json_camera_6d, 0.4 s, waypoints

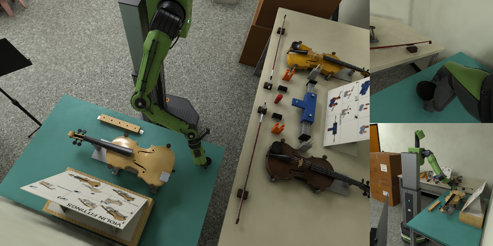R 106 212 1305, 24 41 88, 15 88 -45, 31, tips 15 14 124, 15 78 125, 6 44 66, -10 41 58. Base. Camera 1289, 3 -45 -89
{"arm": {"position": [0.106, 0.212, 1.305], "rotation": [0.960, -0.236, -0.150, 0.147, 0.881, -0.449], "gripper": 0.031, "thumb": [0.015, 0.014, 0.124], "index": [0.015, 0.078, 0.125], "middle": [0.006, 0.044, 0.066], "ring": [-0.010, 0.041, 0.058]}, "base": [0.000, 0.000, 0.000]}

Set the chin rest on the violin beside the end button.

{"arm": {"position": [0.085, 0.211, 1.257], "rotation": [0.882, -0.422, -0.211, 0.293, 0.840, -0.456], "gripper": 0.017, "thumb": [0.016, 0.029, 0.122], "index": [0.016, 0.063, 0.123], "middle": [0.006, 0.045, 0.063], "ring": [-0.010, 0.042, 0.056]}, "base": [0.000, 0.000, 0.000]}
